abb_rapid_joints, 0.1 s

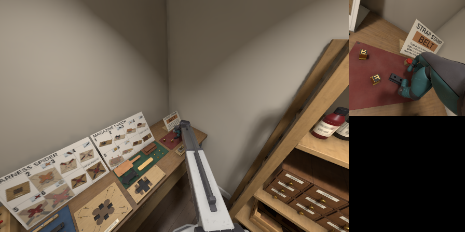R joints 13 83 198 14 -48 -23, 816 -132 851, 1 0 -100, 100 6 1, 10, tips 18 27 104, 18 69 105, 6 36 86, -9 31 79, -18 32 70. Torso joints 630. Base. Camera 39 144 1628, 79 -25 -56, -30 -95 0
MoveAbsJ [13.3,83.2,198.4,14.0,-48.0,-22.9], vmax, fine, tool0;
g_MoveTo 10.2;
Set_thumb [17.5,27.4,103.7];
Set_index [17.6,68.7,105.4];
Set_middle [6.0,36.4,86.4];
Set_ring [-9.1,31.3,78.6];
Set_little [-18.2,31.9,70.2];
Set_torso [630.0];
Set_base [0.0,0.0,0.0];

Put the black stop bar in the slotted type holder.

MoveAbsJ [13.7,82.0,198.2,18.1,-46.5,-29.2], vmax, fine, tool0;
g_MoveTo 10.3;
Set_thumb [17.4,26.9,104.0];
Set_index [17.5,68.4,105.4];
Set_middle [5.8,36.0,85.7];
Set_ring [-8.7,30.9,76.9];
Set_little [-17.8,32.5,70.6];
